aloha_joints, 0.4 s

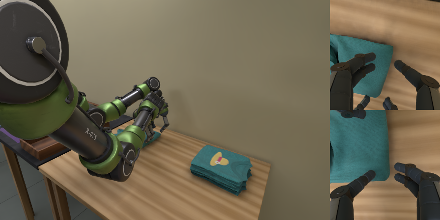R joints -41 31 72 39 -78 108, 517 248 62, 13 14 -98, 35 -93 -9, 36, tips 0 -27 145, 12 26 146, -12 25 146. L joints 12 26 83 32 -98 113, 628 293 62, -6 11 -99, 46 -88 -12, 35, tips 0 27 145, 12 -26 147, -12 -26 146. Torso joints 577. Base. Camera 117 -500 557, 53 76 -38, 83 -56 3
[0.206, 0.460, 1.440, 0.557, -1.702, 1.977, 0.28, 0.000, 0.027, 0.145, 0.012, -0.026, 0.147, -0.012, -0.026, 0.146, -0.711, 0.535, 1.265, 0.680, -1.362, 1.877, 0.28, 0.000, -0.027, 0.145, 0.012, 0.026, 0.146, -0.012, 0.025, 0.146, 0.577, 0.000, 0.000, 0.000]

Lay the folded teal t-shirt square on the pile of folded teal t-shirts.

[0.203, 0.459, 1.413, 0.554, -1.676, 1.964, 0.28, 0.000, 0.027, 0.146, 0.012, -0.026, 0.146, -0.012, -0.026, 0.146, -0.712, 0.530, 1.245, 0.683, -1.341, 1.862, 0.28, 0.000, -0.027, 0.146, 0.012, 0.027, 0.147, -0.012, 0.026, 0.147, 0.577, 0.000, 0.000, 0.000]
